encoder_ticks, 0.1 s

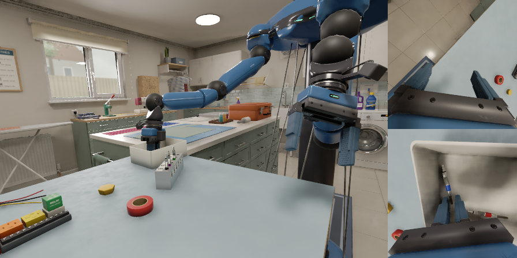R joints -16 54 35 6 -80 -122, 715 -11 21, 12 14 -98, -66 -73 -18, 17. L joints 34 10 131 1 -111 -144, 443 459 143, 42 27 -87, 87 -39 30, 94. Torso joints 695. Camera 775 722 256, -30 -94 -17, -95 31 -4
1866,2664,2446,2113,1135,657,17,2438,2157,3543,2058,783,408,94,695

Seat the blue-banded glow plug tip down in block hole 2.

1866,2663,2443,2113,1140,655,0,2438,2157,3542,2058,783,408,94,695
